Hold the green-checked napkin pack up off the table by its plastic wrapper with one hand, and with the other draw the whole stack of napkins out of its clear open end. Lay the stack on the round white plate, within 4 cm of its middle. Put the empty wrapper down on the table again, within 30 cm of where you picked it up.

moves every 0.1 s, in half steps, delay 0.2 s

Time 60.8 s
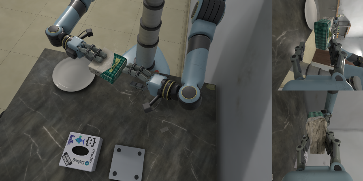C564 R471624339588503453504400502032e443618442 L498625325417528548480404522070e568593373

R502508491497486497500 L507506504516482525500
R500506492499488498500 L509504502514484521500
R501504496499492498500 L507504502511488516500
R501502498500494500500 L503502503507492510500
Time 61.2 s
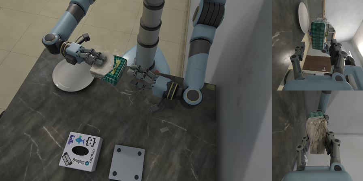C564 R472626337592500462502400504032e443616433 L500627326408507539496400508070e572599377

hold
R500500500500500500500
hold
hold
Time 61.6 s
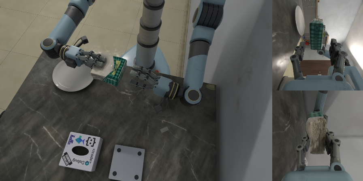C564 R472627337594500465502400503032e443615431 L501627326406500535502400504070e573601379

hold
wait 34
L494500502
L485502505
L471504507
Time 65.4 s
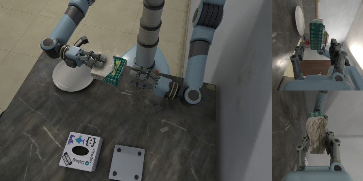C564 R472627337594500465502400504032e443615432 L501627326406500535502400504070e572601379

L461504509
L460502512
L462502513
L464500513
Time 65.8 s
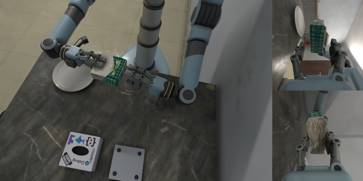C564 R472627337594500465502400504032e443615432 L494628327406500535502400504070e568599379

L470500511
L478498509
L487500506
hold
